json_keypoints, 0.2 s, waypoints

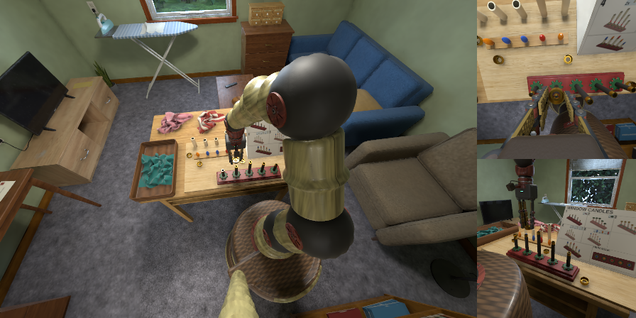R 437 -28 199, 0 0 -100, -34 -94 0, 34. Camera 37 160 926, 46 -24 -85, -45 -89 0
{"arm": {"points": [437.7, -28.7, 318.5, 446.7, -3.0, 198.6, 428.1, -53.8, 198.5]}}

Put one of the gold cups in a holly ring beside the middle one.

{"arm": {"points": [424.3, -24.2, 310.5, 431.6, -3.3, 190.6, 416.5, -44.4, 190.5]}}
